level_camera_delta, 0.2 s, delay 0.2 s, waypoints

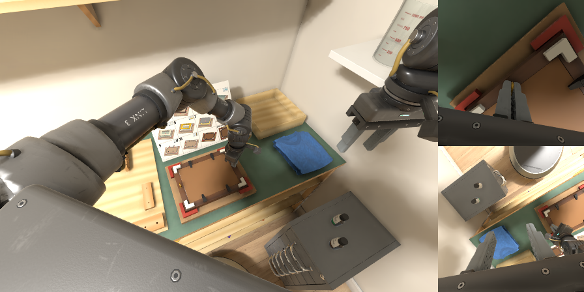R 296 307 243, 0 100 0, -100 0 -8, 50. L 70 700 447, 0 100 -1, -51 0 -86, 3. Base. Head 20 52. Camera 769, 0 79 62, 100 0 0

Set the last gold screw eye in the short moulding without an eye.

R500500501500500500500 L499500502500555500497 B500500500 E500500
